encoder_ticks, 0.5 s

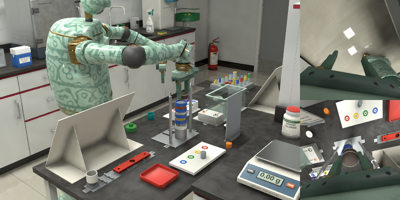R joints 102 42 -98 94 125 -102 124, 517 -226 244, 0 -1 -100, -66 -76 0, 47. L joints 74 72 -94 67 114 -73 15, 432 580 68, 0 0 -100, -1 -100 0, 73. Torso joints 340. Base. Camera 411 -1768 794, -3 94 -35, 100 2 -3
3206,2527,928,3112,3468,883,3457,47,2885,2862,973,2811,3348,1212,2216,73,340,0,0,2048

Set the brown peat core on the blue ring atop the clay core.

3205,2492,923,3128,3462,898,3500,34,2884,2862,973,2810,3349,1212,2214,73,340,0,0,2048
